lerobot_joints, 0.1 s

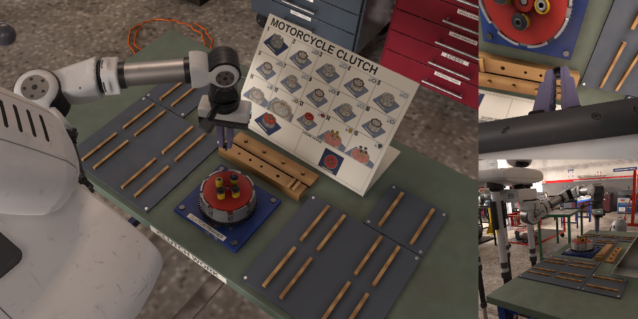R joints -68 110 80 113 68 91 -73, 670 61 124, 1 0 -100, -45 90 0, 8. Torso joints 573. Base. Camera 34 -474 1026, 51 40 -76, 62 -79 0
{"j1.pos": -68.1, "j2.pos": 109.6, "j3.pos": 79.6, "j4.pos": 112.6, "j5.pos": 68.3, "j6.pos": 91.4, "j7.pos": -73.1, "grip.pos": 8, "t1.pos": 573.0, "forward.pos": 0.0, "left.pos": 0.0, "turn_left.pos": 0.0}

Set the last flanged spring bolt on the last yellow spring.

{"j1.pos": -69.7, "j2.pos": 109.5, "j3.pos": 78.0, "j4.pos": 117.6, "j5.pos": 67.6, "j6.pos": 91.2, "j7.pos": -98.1, "grip.pos": 0, "t1.pos": 572.8, "forward.pos": 0.0, "left.pos": -0.1, "turn_left.pos": 0.0}
